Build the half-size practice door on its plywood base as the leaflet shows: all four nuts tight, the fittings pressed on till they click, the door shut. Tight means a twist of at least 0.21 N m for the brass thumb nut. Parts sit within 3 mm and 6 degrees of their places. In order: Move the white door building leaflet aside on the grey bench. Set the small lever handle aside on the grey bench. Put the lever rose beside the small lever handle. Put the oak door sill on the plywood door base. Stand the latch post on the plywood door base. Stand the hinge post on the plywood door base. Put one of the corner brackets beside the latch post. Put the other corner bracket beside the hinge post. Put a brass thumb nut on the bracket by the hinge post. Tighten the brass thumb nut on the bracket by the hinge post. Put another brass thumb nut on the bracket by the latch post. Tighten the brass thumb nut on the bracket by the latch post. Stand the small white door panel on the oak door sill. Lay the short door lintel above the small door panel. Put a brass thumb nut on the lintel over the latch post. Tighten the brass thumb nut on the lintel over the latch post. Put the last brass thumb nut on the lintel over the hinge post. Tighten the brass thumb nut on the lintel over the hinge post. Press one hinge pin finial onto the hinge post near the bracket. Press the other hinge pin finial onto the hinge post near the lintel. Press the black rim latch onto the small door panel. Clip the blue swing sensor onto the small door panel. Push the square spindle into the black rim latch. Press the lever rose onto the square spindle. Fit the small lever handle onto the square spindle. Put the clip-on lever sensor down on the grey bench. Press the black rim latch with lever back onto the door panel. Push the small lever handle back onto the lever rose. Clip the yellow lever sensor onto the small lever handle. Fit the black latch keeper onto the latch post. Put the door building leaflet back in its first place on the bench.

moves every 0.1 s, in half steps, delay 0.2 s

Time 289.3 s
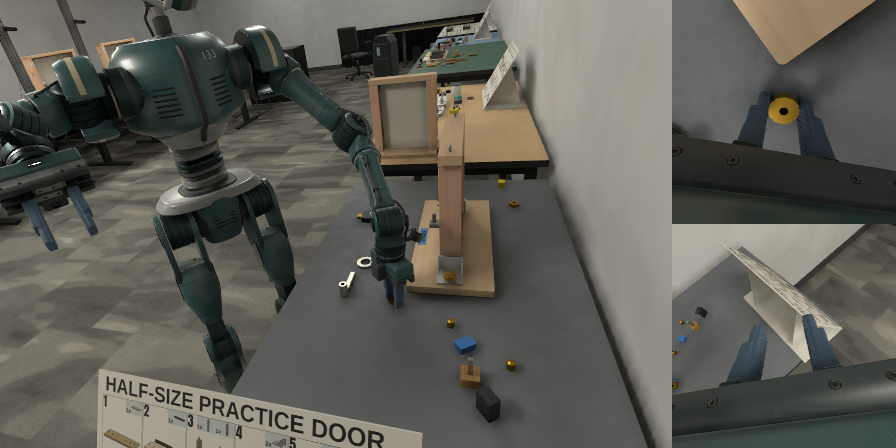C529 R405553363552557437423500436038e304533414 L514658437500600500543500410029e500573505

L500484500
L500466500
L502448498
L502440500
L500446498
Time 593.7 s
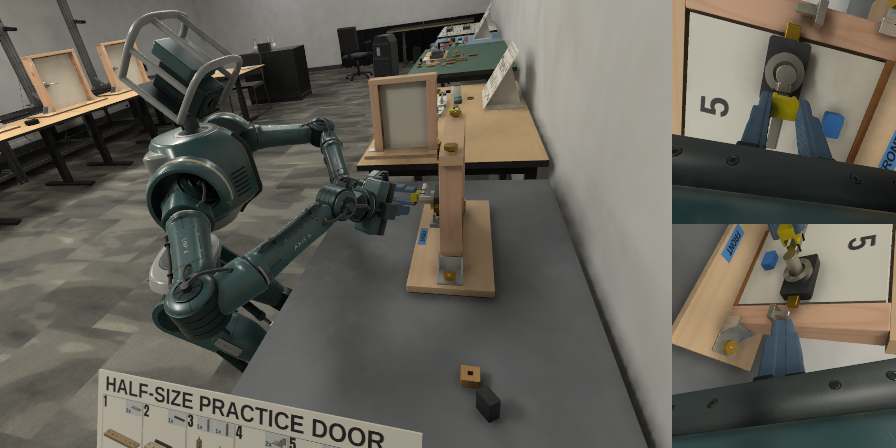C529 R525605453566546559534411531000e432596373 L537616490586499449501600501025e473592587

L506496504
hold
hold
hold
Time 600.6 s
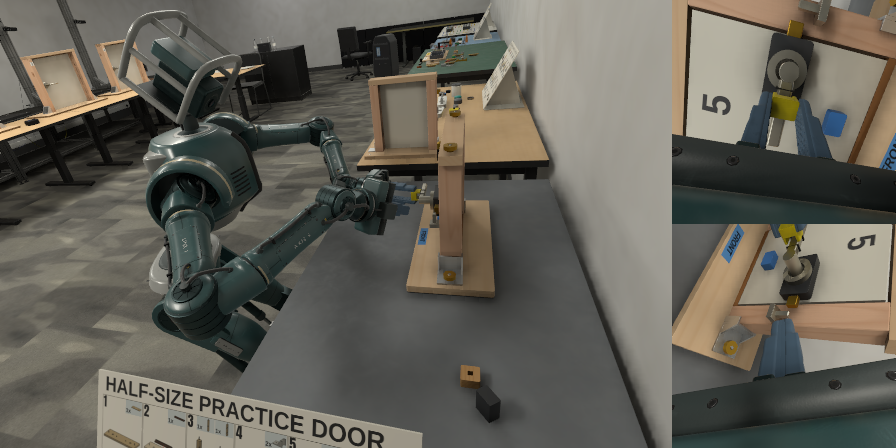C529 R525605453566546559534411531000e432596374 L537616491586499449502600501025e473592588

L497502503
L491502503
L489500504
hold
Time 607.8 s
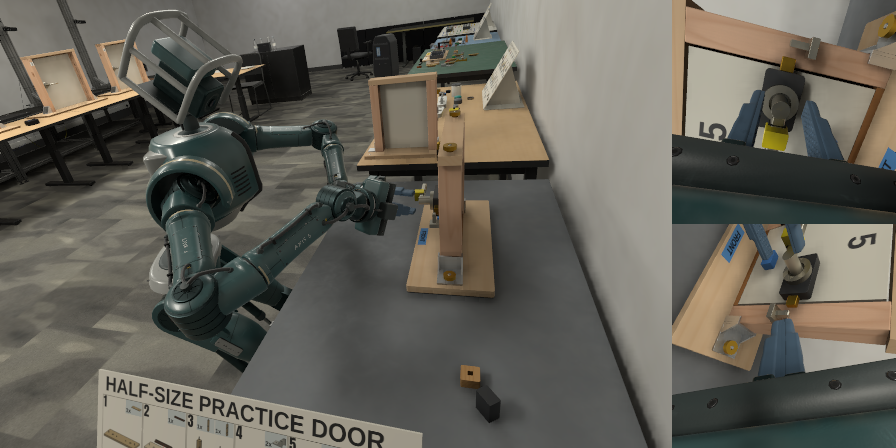C529 R525605453566546559534411531000e432596374 L534616481586500449501600501040e476593579

hold
hold
hold
hold
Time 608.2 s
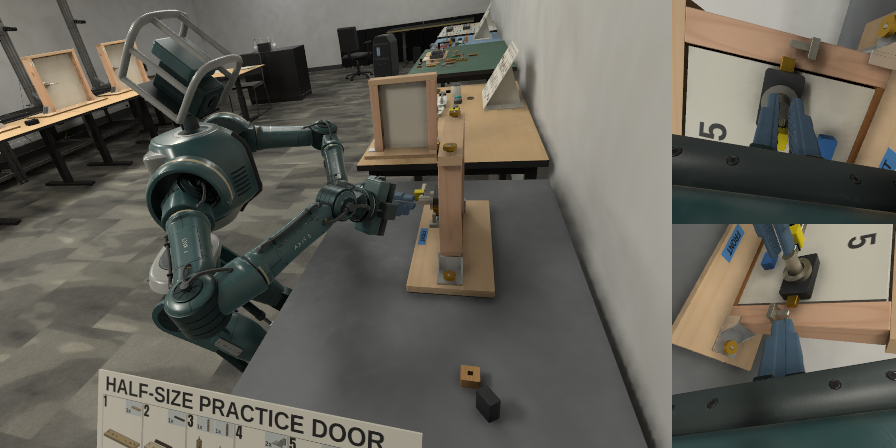C529 R525605453566546559534411531000e432596373 L534616481586500449501600501007e476593579

hold
L508500497
L515500495
L517500494
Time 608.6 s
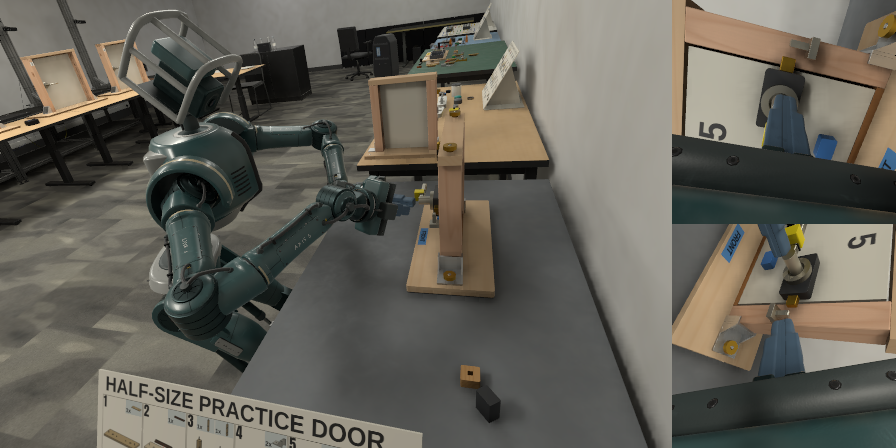C529 R525605453566546559534411531000e432596373 L534616481586500449501600501000e476593579

L513500496
L511500496
hold
hold
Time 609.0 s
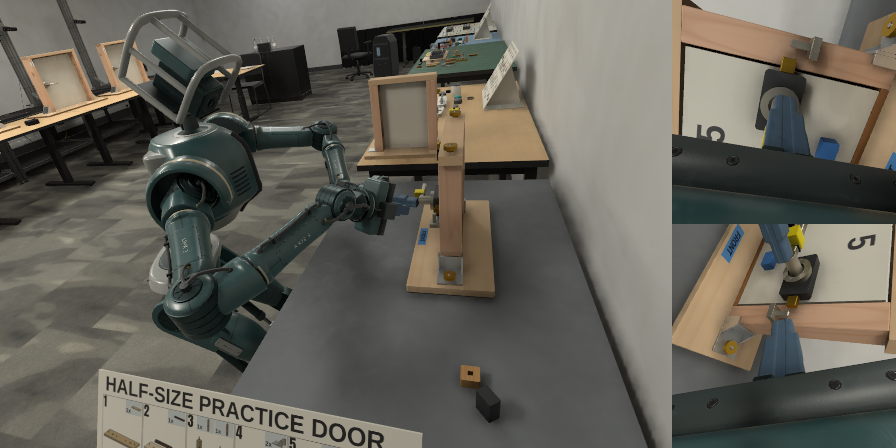C529 R525605453566546559534411531000e432596374 L536616480586499449501600501000e476593578

R503494484513510513514 L493500504
R504486469525522525527 L474500511
R505480458532528534500 L449500525e492498532
R506478456537532536530 L435500545496500501500e486498547
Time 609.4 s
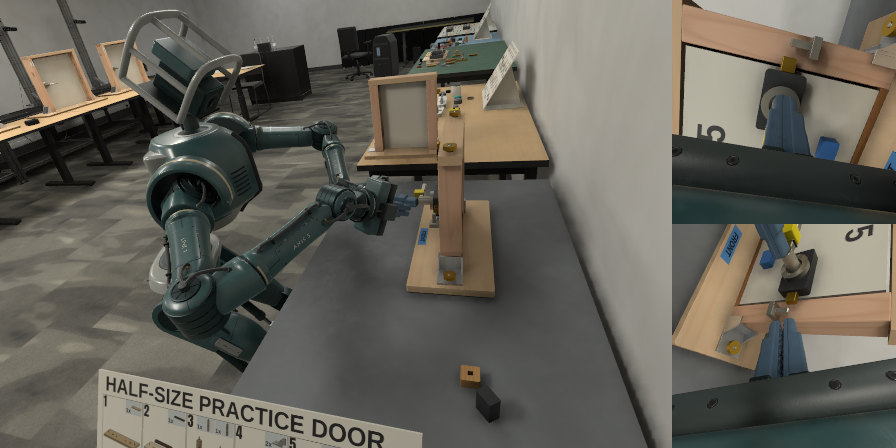C529 R525604451567546558541412523007e431595373 L535616481586500449501600501000e476593578

R508480453538534538500 L448496572484494516500e475500571
R509480451538536538525 L470494594473488532500e465498585
R508482449539536535500 L488492609463484542500e454494596
R506486449539536535512 L496492615460480543500e446492596
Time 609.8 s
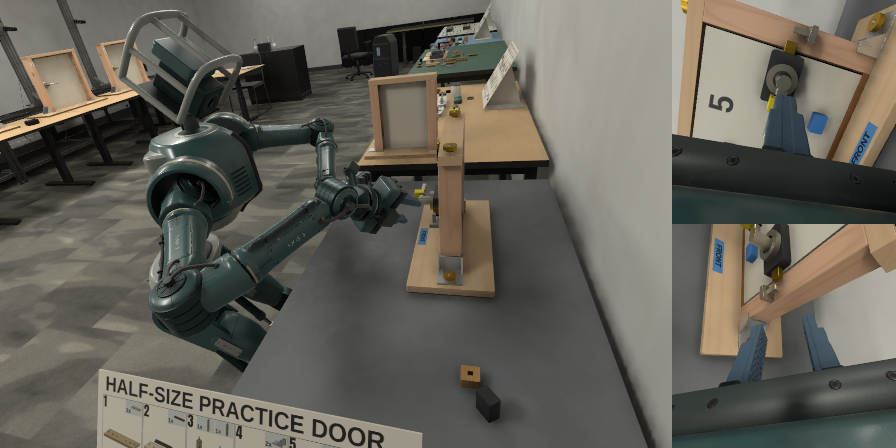C529 R527600441567549556565425487043e428591372 L524615492587503452493600493000e473593588

R506490449539536535500 L499492618458478544500e439490588
R508490449539536535500 L499490618457476542500e433484584
R508494449539536535500 L499488616458472539500e430482576
R508496449539538535500 L499490616458470539500e427476571
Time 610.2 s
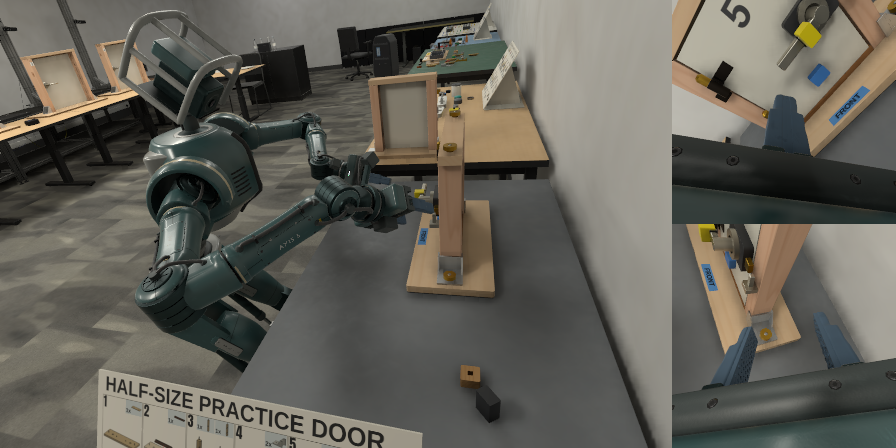C529 R528597430568551552573454450059e425588370 L523614517591518462466586461000e461591608

R508498447539538534500 L499492616458468537500
R508498447540538533500 L499490616459466535500
R508498447540538533500 L499490616460464532500
R508502447540538533500 L499490616460462530500
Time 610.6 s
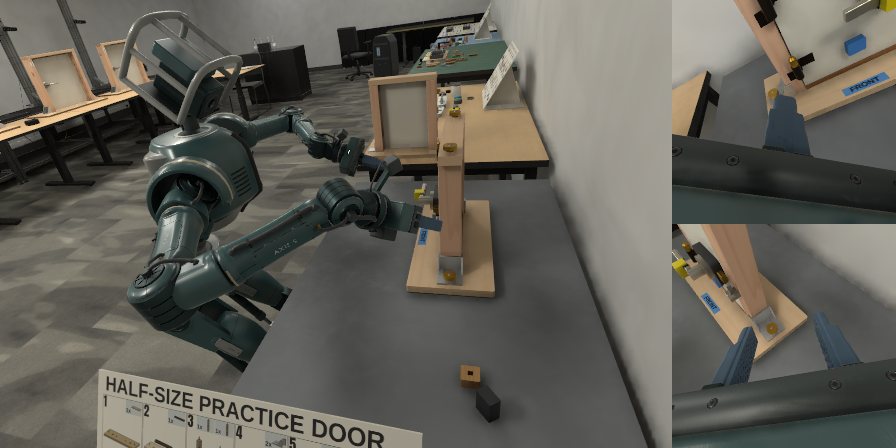C529 R530596418569553549562492422059e423586370 L522612543590534474458557429000e446587624

R507502445540540531500 L499490616459460528500e429480532
R507502445540540531500 L498490614462460525500e435480526
R508502447540540531500 L497492604465462522500e448486520
R508506449540540531500 L498494589470466518500e458494514
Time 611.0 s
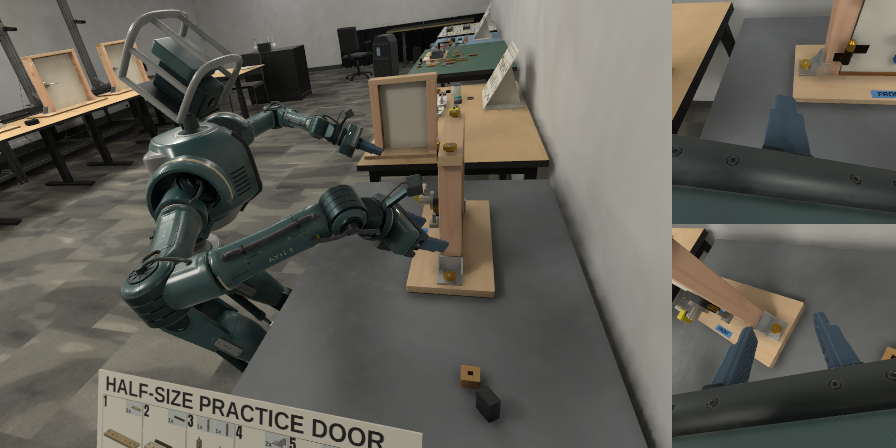C529 R531596407569555546535530411059e421584369 L522609568587548487474523406000e429583633

R507506451539540529500 L499494568479474513500e473496509
R507508451539540529500 L499496547486480509500e485496505
R508514453541542528500 L499498523
R508516455541542528500
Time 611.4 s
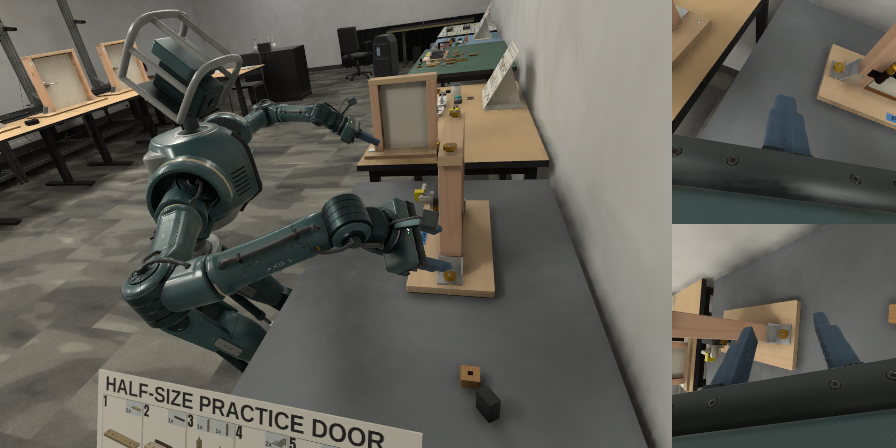C529 R533597396570558543499560420059e422584370 L521608585583556496494502400000e419581636

R506518456540542527500
R504518456540542527500
R505520458540542527500
R506524460540544527500
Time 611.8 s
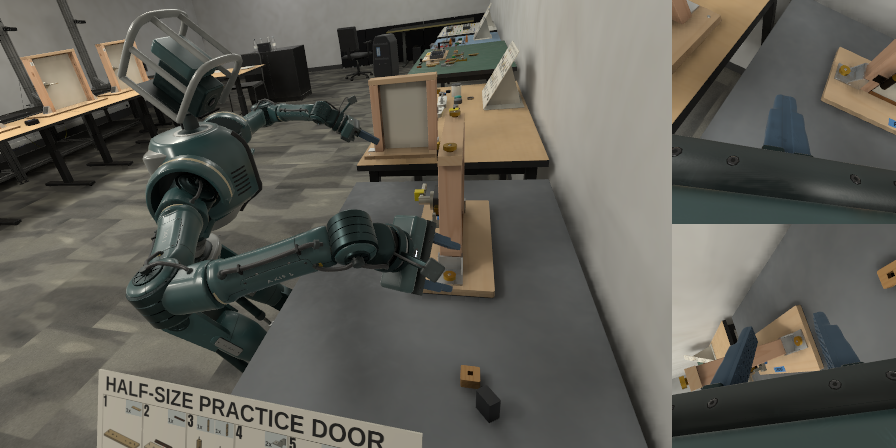C529 R535600386570559539463577448059e423585370 L521608587582557497497500400000e418581636

R504528463540544525500
R504530463540544525500
R505532465540544525500
R506532466539544523500
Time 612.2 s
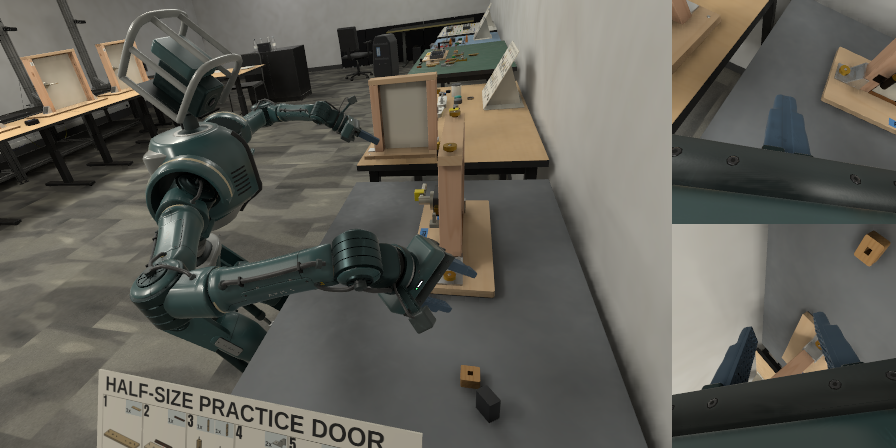C529 R535606377570562536438577489059e424586370 L521608587582557497497500400000e418581636

R504536467541544522500
R503538470541544522500
R503542472541544522500
R504544473540546520500
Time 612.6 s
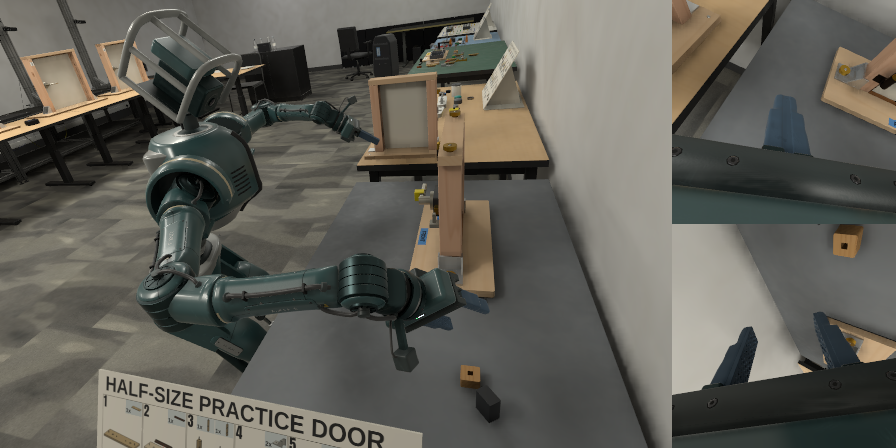C529 R537613370570563532429562534059e425588371 L521608587582557497497500400000e418581636

R504546473540546520500
R502546474540546520500
R502546474540546520500
R503546476540546518500
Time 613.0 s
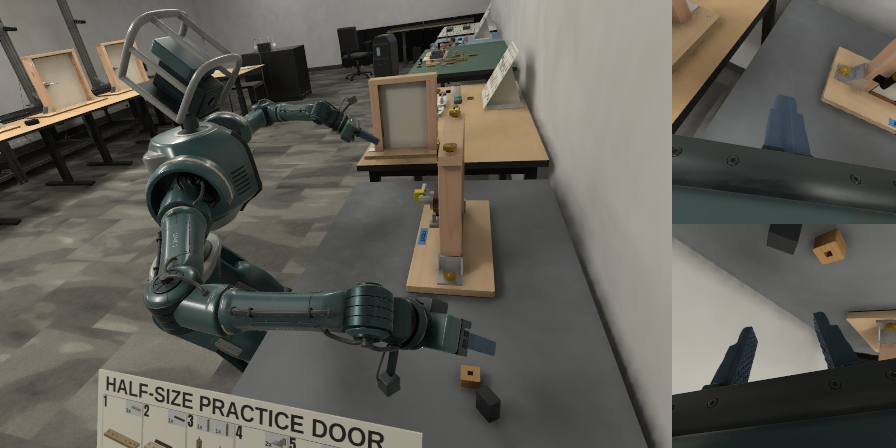C529 R537623364570565529439534571059e427590371 L521608587582557497497500400000e418581636

R502542480535540516500
R501532483525530513500
R501518491515518506500
hold
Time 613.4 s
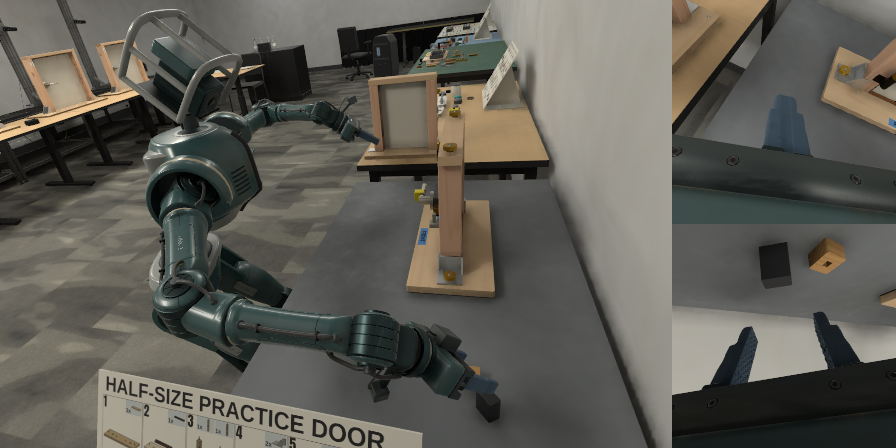C529 R538632360570567526462504593059e429593372 L521608587582557497497500400000e418581636

hold
R499498498
R502502499498498501500
R509516503498496501500
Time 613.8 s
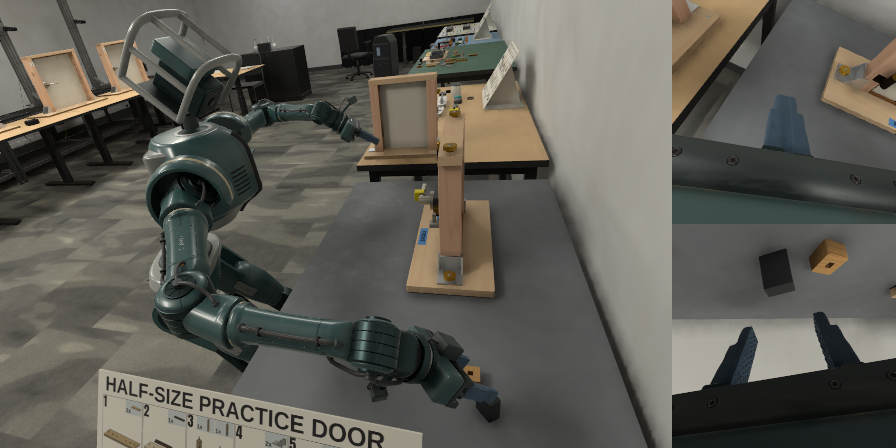C529 R538634359570567525467500594059e429594372 L521608587582557497497500400000e418581636

R517532507500494500500e527516510
R522546509500494500500
R522550509500496500500
R518546509
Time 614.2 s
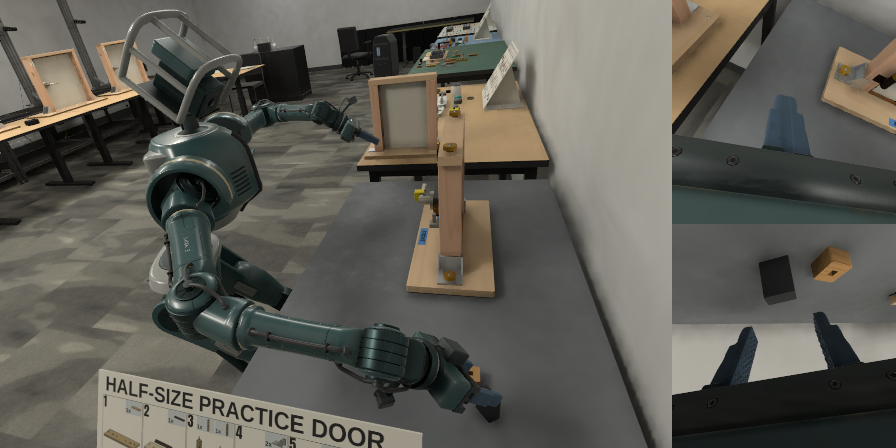C529 R540638359569567527464500593059e432596374 L521608587582557497497500400000e418581636

R515536506
R509520501498500501500
R503508501
hold
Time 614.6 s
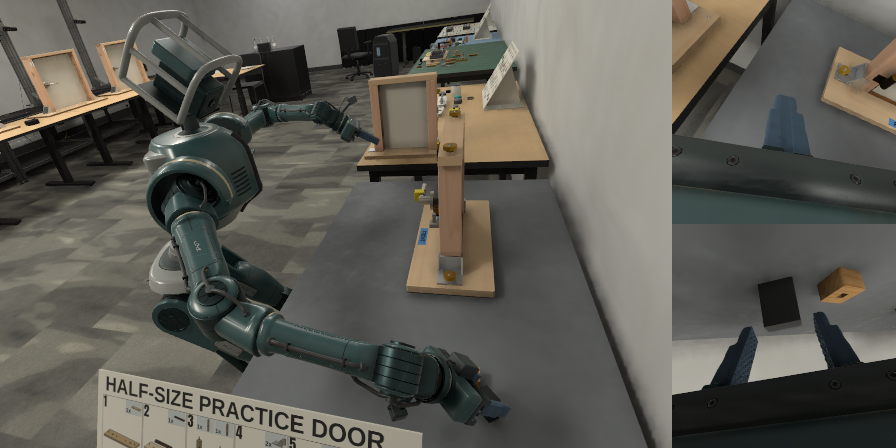C529 R544647361569567528463500593059e438601377 L521608587582557497497500400000e418581636

R500500500500500500460
R500500500500500500460
R500500500500500500460
R499500498500500500460
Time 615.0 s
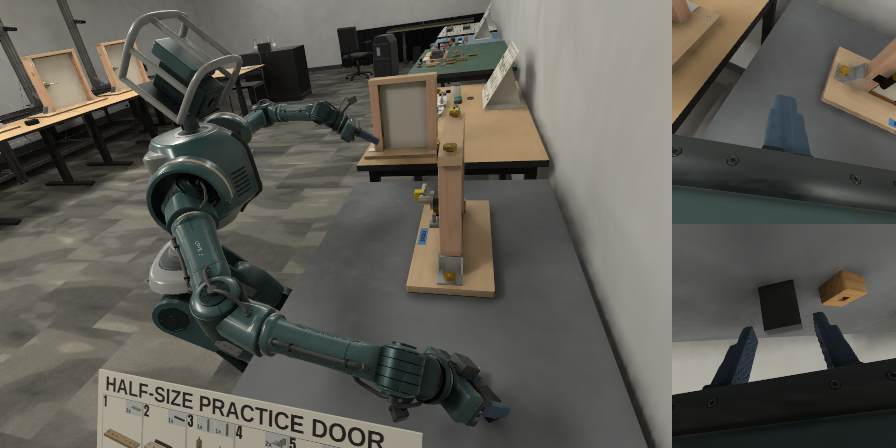C529 R544648361569567527463500593054e439601377 L521608587582557497497500400000e418581636

R500500500500500500460
hold
hold
hold
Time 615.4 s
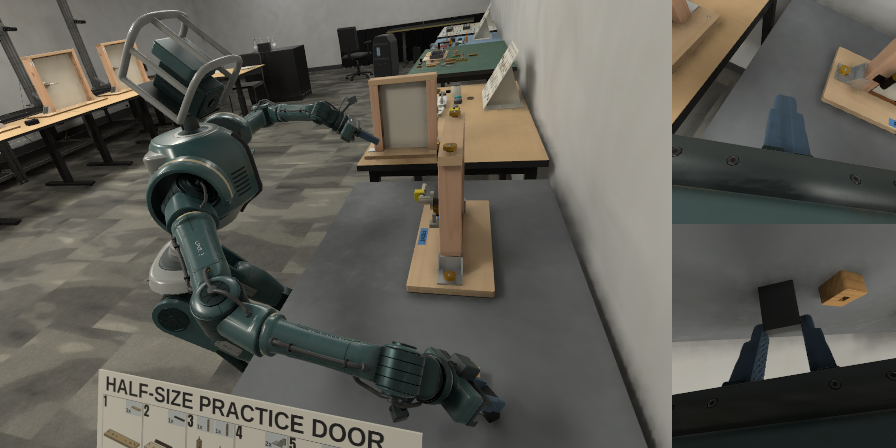C529 R544648361569567527463500593034e439601377 L521608587582557497497500400000e418581636

hold
hold
R497498499
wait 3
R501484502
R501466502
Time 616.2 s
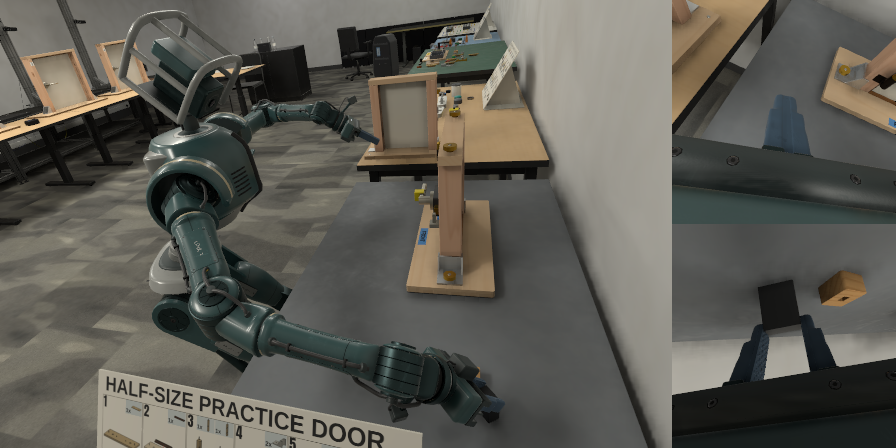C529 R544647361569567527463500593034e438601377 L521608587582557497497500400000e418581636

R500448500
R502440499
R500446500
R500460500
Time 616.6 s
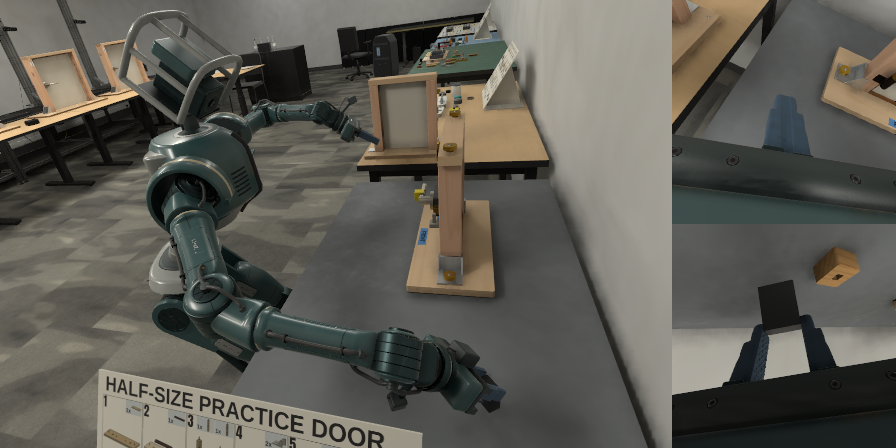C529 R544639361569567527463501593034e437599376 L521608587582557497497500400000e418581636

R500480500
hold
hold
hold
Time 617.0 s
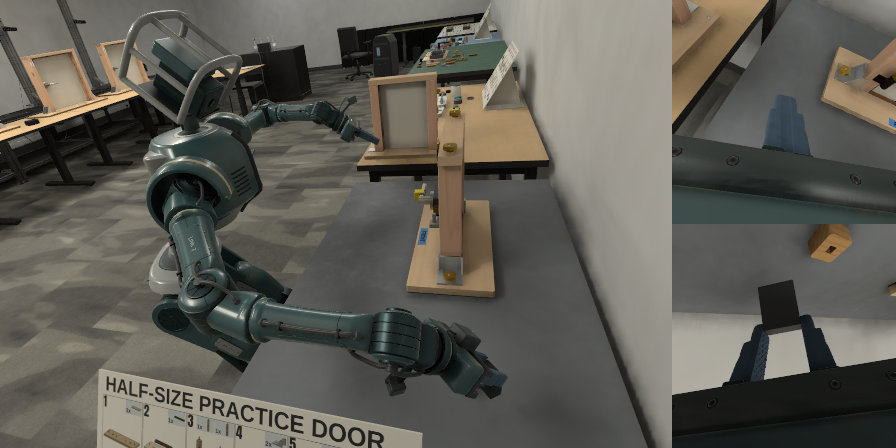C529 R544632361569567527463501593034e437596375 L521608587582557497497500400000e418581636

R500494500e502492499 L500496500e500490500
R500484500e502482499 L500486500e500480500
R499474498e502472499 L500474500e500472500
R500466500e500464500 L498466501e500464500
R500456500e500456500 L500456500e500458500
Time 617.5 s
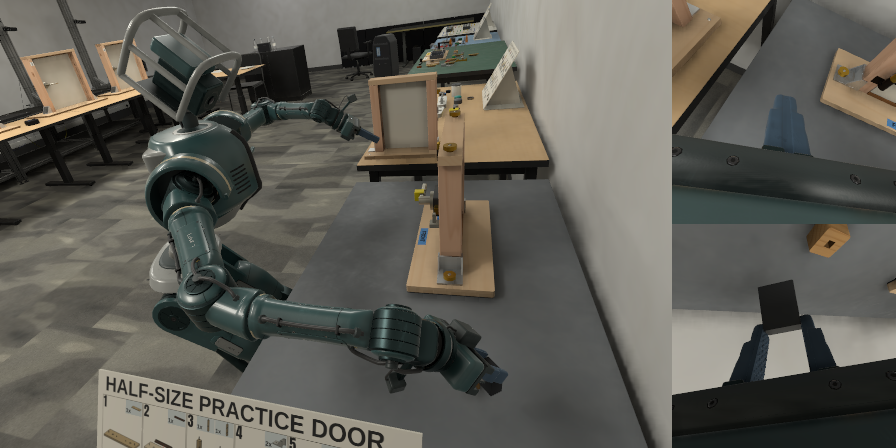C529 R544630361569567527463500593034e437594375 L521605587582557497497500400000e418579636

R500448500e500452500 L500448500e502454499
R500444500e500452500 L500446500e502452499
R500446500e500452500 L500446500e500452500
R500450500e500452500 L500450500e500454500
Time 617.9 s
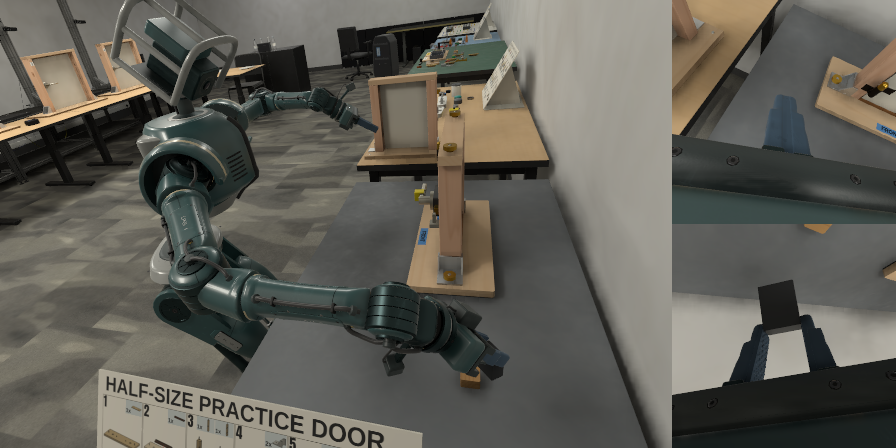C529 R544620361569567527463501593034e437585375 L521595587582557497497500400000e418571636

R500454500e500454500 L501454502e500454500
R500456500e500456500 L501458502e500454500
R500458500e500456500 L500456500e500456500
R500460500e500458500 L500458500e500458500
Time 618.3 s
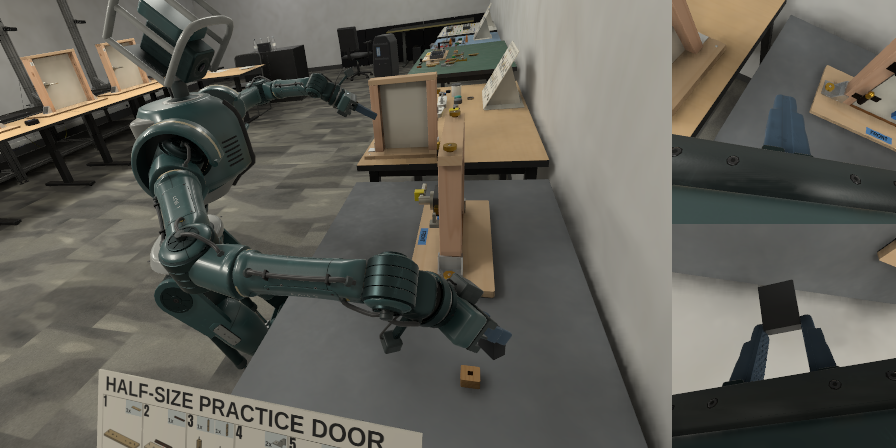C529 R544609361569567527463501593034e437575375 L521585587582557497497500400000e418560636

R500458500e500458500 L500460500e500458500
R500456500e500458500 L500458500e500458500
R500456500e500458500 L500456500e500458500
R500458500e500458500 L500458500e500458500
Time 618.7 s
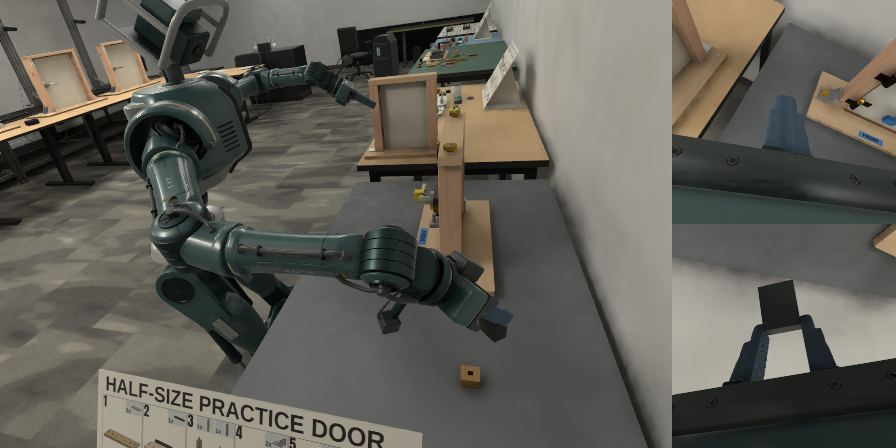C529 R544600361569567527463501593034e437565375 L521575587582557497497500400000e418551636

R500460500e500458500 L500460500e500458500
R500458500e500458500 L500458500e500458500
R500458500e500458500 L500458500e500458500
R498458501e500458500 L500458500e500458500
